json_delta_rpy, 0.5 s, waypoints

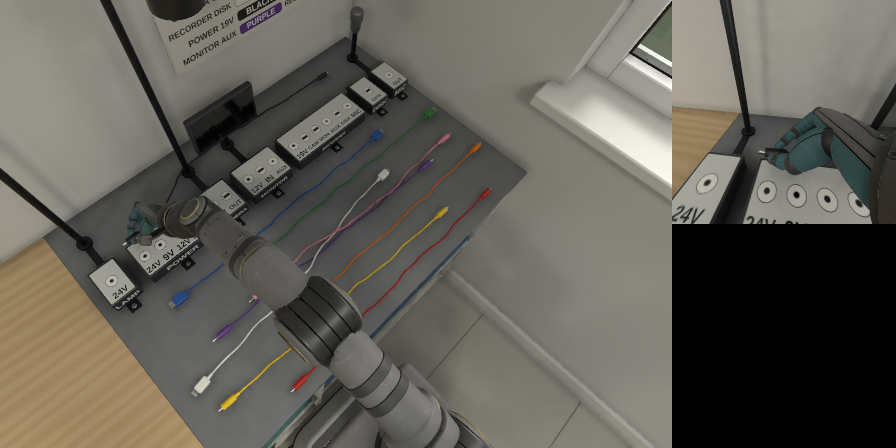R 714 121 871, 18 65 -74, 97 -24 2, 2, tips 14 28 104, 14 48 105, 5 38 53. Base. Camera 205 105 1655, 29 -34 -90, -70 -72 5

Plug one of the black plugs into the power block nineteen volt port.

{"arm": {"position": {"x": -47.9, "y": -8.1, "z": -19.3}, "rotation": {"roll": -0.1, "pitch": 0.8, "yaw": 1.5}, "grip": 0.00, "thumb": {"thumb_x": 0.4, "thumb_y": 9.0, "thumb_z": -2.7}, "index": {"index_x": 1.3, "index_y": -8.9, "index_z": -3.3}, "middle": {"middle_x": 0.0, "middle_y": 0.0, "middle_z": -0.3}}, "base": {"forward": 0.2, "left": 0.0, "turn_left": 0.0}}
